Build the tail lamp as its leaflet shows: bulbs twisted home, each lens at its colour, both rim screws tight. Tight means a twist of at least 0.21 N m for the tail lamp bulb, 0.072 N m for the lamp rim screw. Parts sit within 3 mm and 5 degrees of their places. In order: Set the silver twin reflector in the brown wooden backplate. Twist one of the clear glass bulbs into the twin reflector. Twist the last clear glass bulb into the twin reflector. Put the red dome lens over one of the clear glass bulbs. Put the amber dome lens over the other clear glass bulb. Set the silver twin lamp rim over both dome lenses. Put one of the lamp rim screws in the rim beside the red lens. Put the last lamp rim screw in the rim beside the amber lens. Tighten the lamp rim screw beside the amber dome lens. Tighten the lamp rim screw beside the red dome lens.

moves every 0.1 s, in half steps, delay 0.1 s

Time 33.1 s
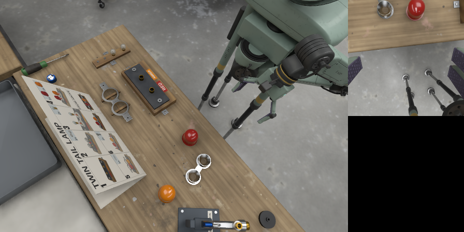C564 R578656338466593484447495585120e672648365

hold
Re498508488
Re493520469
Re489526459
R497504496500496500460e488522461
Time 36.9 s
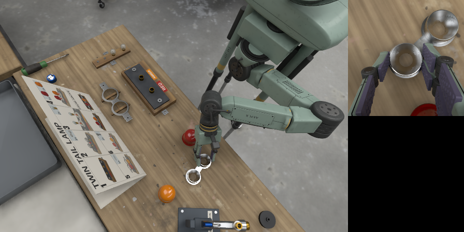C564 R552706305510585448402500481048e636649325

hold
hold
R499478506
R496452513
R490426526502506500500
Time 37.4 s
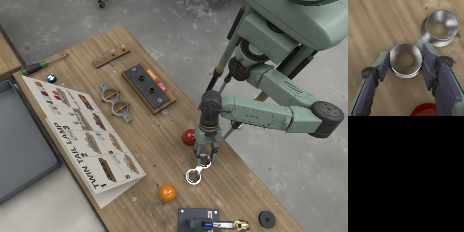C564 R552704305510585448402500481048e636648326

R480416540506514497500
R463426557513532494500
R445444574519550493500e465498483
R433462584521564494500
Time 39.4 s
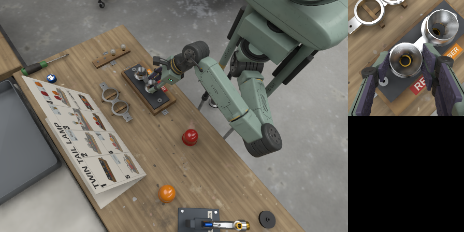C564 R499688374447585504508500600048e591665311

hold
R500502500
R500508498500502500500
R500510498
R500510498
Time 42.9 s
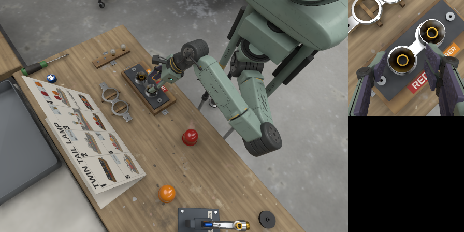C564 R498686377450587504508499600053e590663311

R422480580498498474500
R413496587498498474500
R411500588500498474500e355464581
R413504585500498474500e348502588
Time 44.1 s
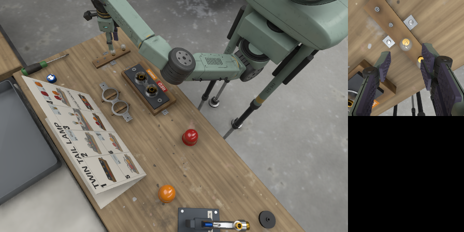C564 R451689424501600500502500600046e518647366

hold
R500502498500500500500
hold
hold
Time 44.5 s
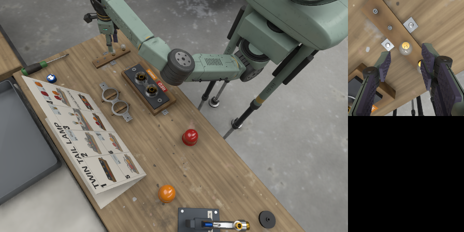C564 R451691424500600500502500600046e517648366

R500510500500500500492
R500520498
R498534498
R498542498
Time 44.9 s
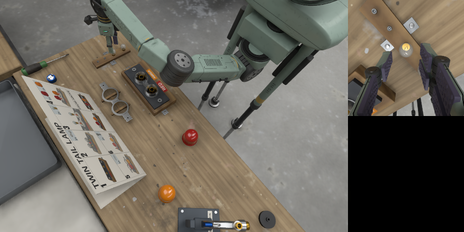C564 R451694424500600500502500600038e517649365

R500542500
R500532500
R500516500
hold
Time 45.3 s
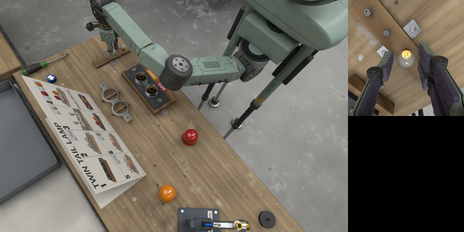C564 R451702424500600500502500600038e517653364

hold
R500500502500500500475
hold
R500500500
hold
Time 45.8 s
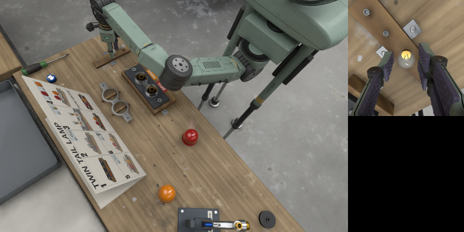C564 R451702424500600500502500600034e517653364

hold
hold
hold
hold
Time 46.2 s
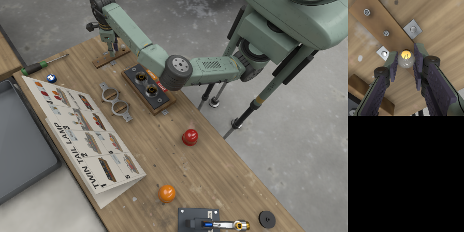C564 R451702424500600500502500600023e517653364

hold
hold
R500474500
R502444498500498500500
R514414486500488500500
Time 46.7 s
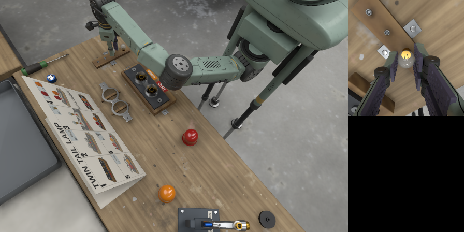C564 R451696424500600500502500600023e517651364

R530406471500474500500
R552422445500450500500
R573450423500430500500
R581472412500422498500
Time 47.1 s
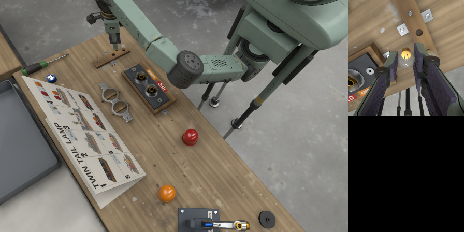C564 R459682416499600500476500597023e523643360

R586478407502416498500e589472412
R588486407502416498500e585498413
R590490404500414498500e592500418
R588496405499416496500e600492431
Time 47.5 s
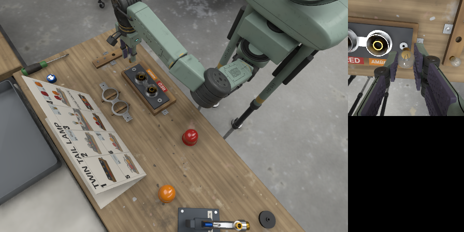C564 R477677396498600500425499566023e541638341

R585502411501418496500e595508436
R578516418502424498500e590520441
R565528428500436498500e586514454
R541538455500460498500
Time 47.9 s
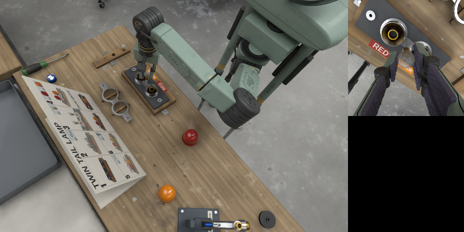C564 R494679378499600500401499515023e562639326

R517542481
R503530495500496498500
hold
hold
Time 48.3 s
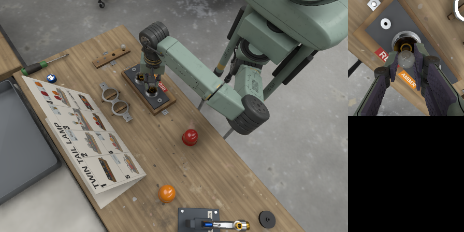C564 R497686374500600500400500503023e570641322

hold
hold
R500506500
R500510500
R500512500
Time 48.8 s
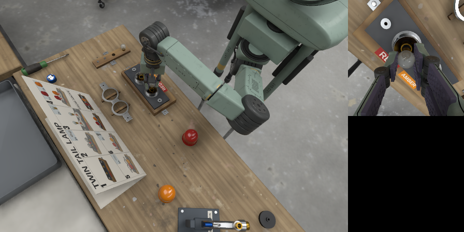C564 R498686374500600500400500503023e570641322

R500512500
R500512500
R500512500
R500510500
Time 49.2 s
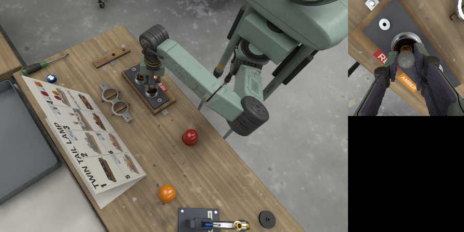C564 R497689374500600500400500503023e570642322

R500510500
R500510500
R500510500500502500500
R500508500500520500500
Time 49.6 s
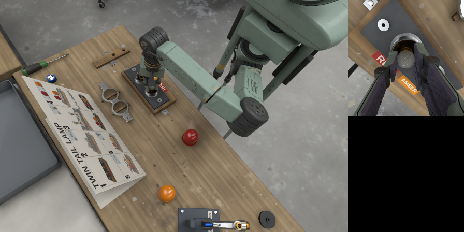C564 R497691374500600500400500503023e570643321

R500504500500544500500
R500504500500574502500e486540488
R500504500500598500500
R500504500500608500500e489532492
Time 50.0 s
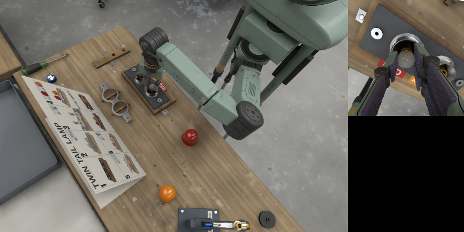C564 R497691374500600500409500541023e568647320

R500504500502608502500e497514496
R500504500502610500500e500506498
R500504500500606500500e500502500
R500504500500594500500
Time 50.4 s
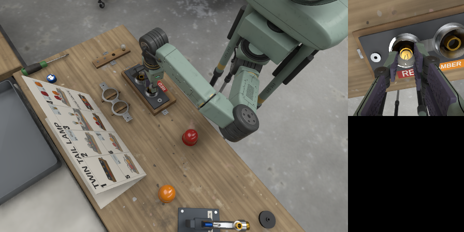C564 R497692374500600500465500594023e566651319

R500504500502580500500e504498499
R500502500502564500500
R500502500500550500500e500500500
R500502500500532500500
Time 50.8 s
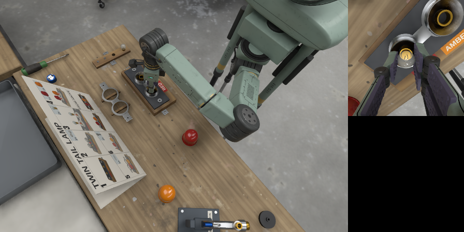C564 R497692374500600500517500599023e566651319

hold
hold
R500502500500504500515
hold
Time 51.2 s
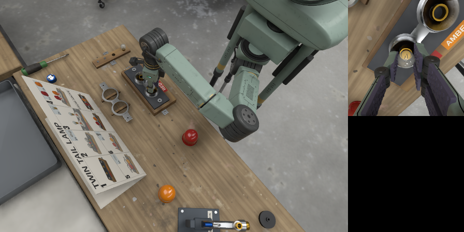C564 R497692374500600500525500597022e566651319

hold
hold
hold
hold
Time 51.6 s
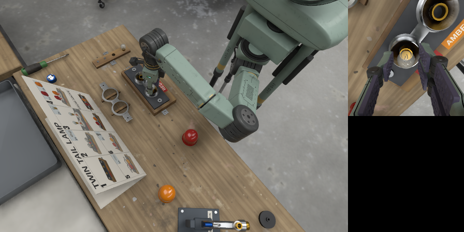C564 R497692374500600500527500596038e566652319

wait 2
R500474500
R497448505
R486432525500498500500
R471434547500494500508
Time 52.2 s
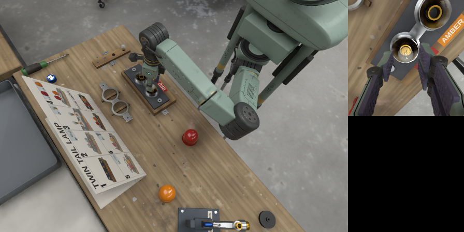C564 R497685375500600500526500596038e566649320

R453458575500490500500
R442488593500488500500
R438506601500488500500
R436510606500488500500
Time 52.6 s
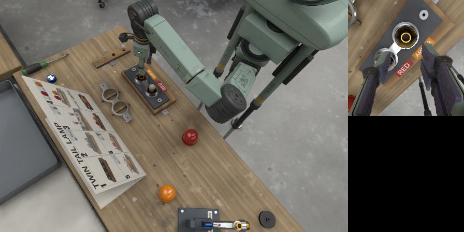C564 R487678391500600500520500598046e553641330

R436514606500488502500
R436518604500488502500
R437522599500488502500
R439526597500488502500
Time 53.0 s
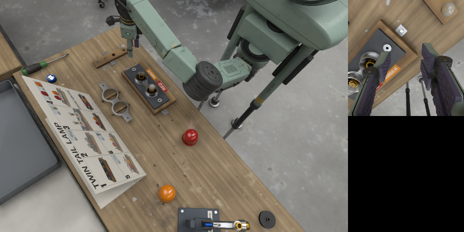C564 R473681413501600499511500599046e536637346

R443530595500488502500
R450534581500490502500
R466540552502494502500
R483540521
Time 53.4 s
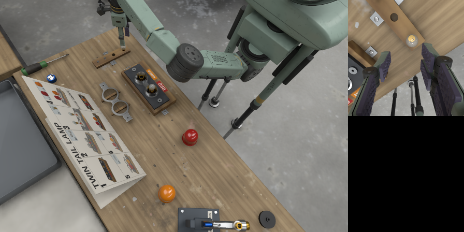C564 R462688432501600500503500600046e521640366

R494528503
R500510500500500502500
hold
hold
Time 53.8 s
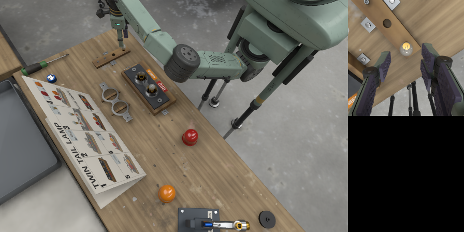C564 R461692432500600500503500600046e521642365

R500508500500500500492
R500518500e495514495
R500534500
R500544500
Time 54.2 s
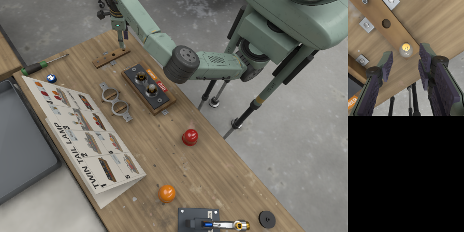C564 R461694433500600500503500600038e520643365

R500542502
R500532502
R500516500
hold
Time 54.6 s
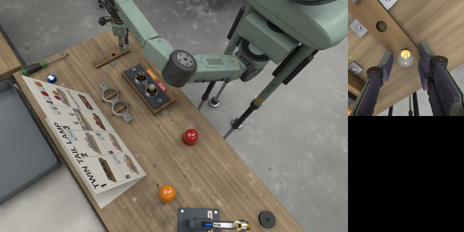C564 R461702433500600500503500600038e519647364

hold
R500500500500500500475
hold
hold
hold
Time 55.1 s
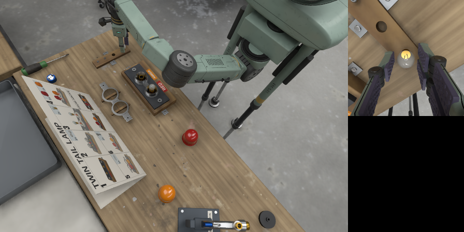C564 R461702433500600500503500600032e519647363

hold
hold
hold
hold
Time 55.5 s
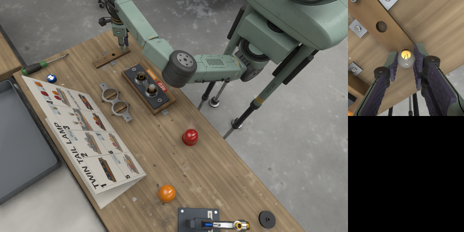C564 R461702433500600500503500600023e519647363

R500476500
R502448498500498500500
R506422489500488500500
R514412475500474500500e523462492
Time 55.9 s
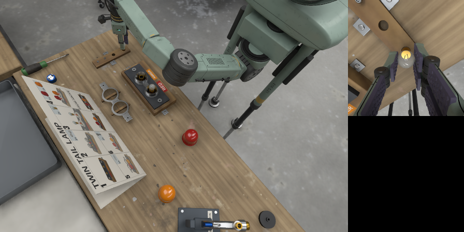C564 R462695432500600500501500600023e521643364

R526428451500450500500e529480465
R537456431500430500500e541486443
R544478420500420498500e546500432
R547486417500414498500e549500431
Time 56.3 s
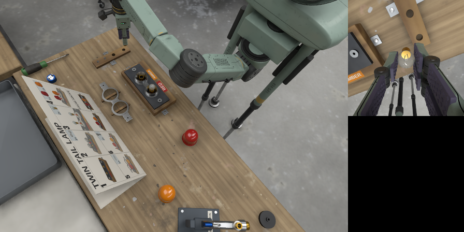C564 R466682423499600500469499595023e526639357

R545490418500414498500e558490436
R545490418500416498500e559494440
R546490420500416498500e557504442
R544494420500418498500e564496447
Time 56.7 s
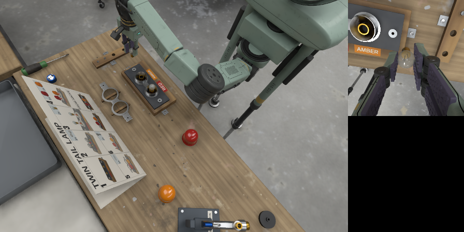C564 R476679406499600500420499559023e539638343

R540508424500424498500e568488454
R534522438500436498500e552506459
R520534462500460498500e521534466
R508536485500484498500e501536480
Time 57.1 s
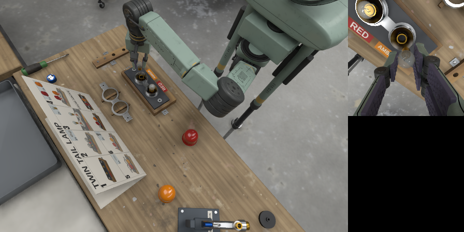C564 R485681391499600500400499509023e551638332

R502524498
hold
hold
hold
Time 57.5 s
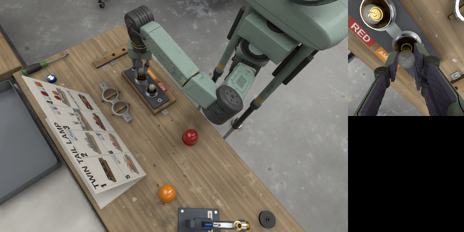C564 R486685389500600500400500502023e551643330

R498502500
R498506500
R498510500
R500510500
R500510500500500502500
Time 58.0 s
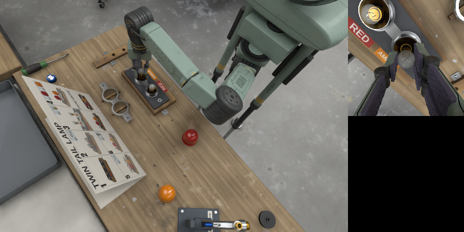C564 R485687389500600500400500502023e551643330

R500512500
R500512500
R500512500
R500512500
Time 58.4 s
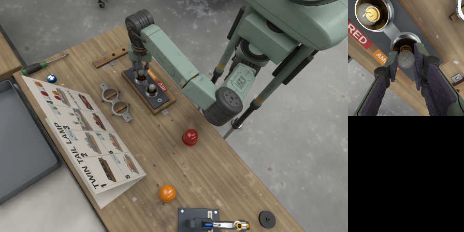C564 R485689389500600500400500502023e551644329

R500512500
R500510500
R500506500500516500500
R500504500500540500500
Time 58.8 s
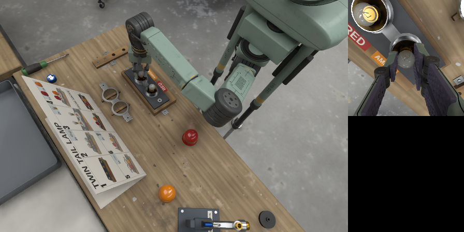C564 R485691389500600500400500502023e551645329

R500504500500570500500
R500504500500594500500e485540492
R500504500500606500500
R500504500500612500500e496512499
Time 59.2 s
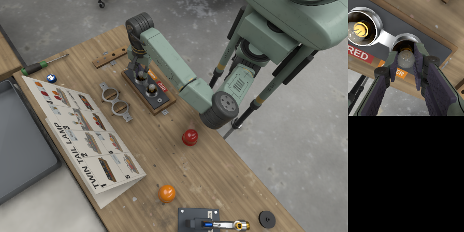C564 R485692389500600500416500554023e548652328

R500504500500612500500
R500504500500610500500e502496500
R498504500500598500500
R500504500500582500500e498508498
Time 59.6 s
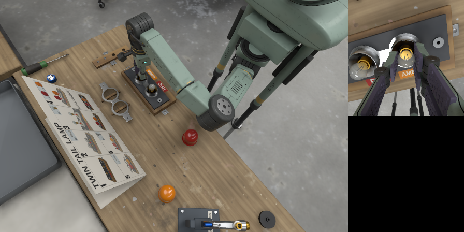C564 R485692389500600500471500596023e549652328

R500504500500566500500e500496502
R500502500500554500500e508484501
R500502500500536500500
hold
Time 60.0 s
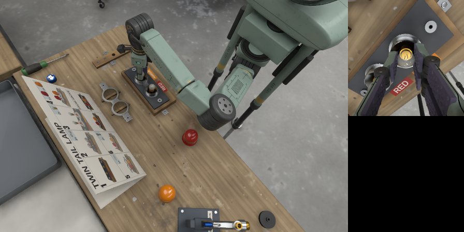C564 R485692389500600500519500598023e549651328

hold
R500502500500502500515
hold
hold
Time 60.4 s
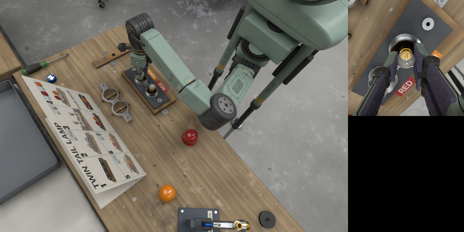C564 R485692389500600500526500597024e549651328

hold
hold
hold
R500474500
